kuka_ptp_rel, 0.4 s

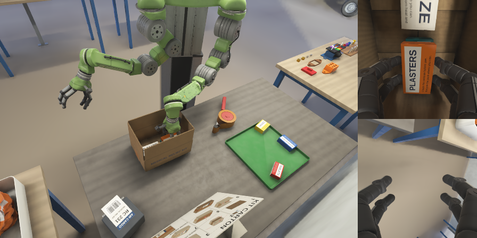R joints 63 -44 94 71 37 -104 25, 307 -599 199, 33 -47 -82, 47 -67 57, 86, tips 19 -51 147, 18 51 147, -18 51 146, -18 -51 147. L joints -41 5 63 32 44 -126 107, 449 -127 57, 0 0 -100, -93 -37 0, 50, tips 18 34 147, 18 -33 146, -18 -33 147, -18 33 147. Torso joints 658. Base. Camera 1086 -235 910, -66 15 -73, 14 99 7

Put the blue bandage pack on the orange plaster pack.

R: GRIP(85.0)
L: PTP_REL {A1 0.04, A2 -0.05, A3 0.05, A4 0.02, A5 0.02, A6 -0.02, A7 -0.02}
L: GRIP(61.0)
L: SET_thumb({thumb_x 0.0, thumb_y 4.7, thumb_z 0.1})
L: SET_index({index_x 0.0, index_y -5.2, index_z 0.1})
L: SET_middle({middle_x 0.0, middle_y -5.0, middle_z 0.1})
L: SET_ring({ring_x 0.0, ring_y 5.0, ring_z 0.1})
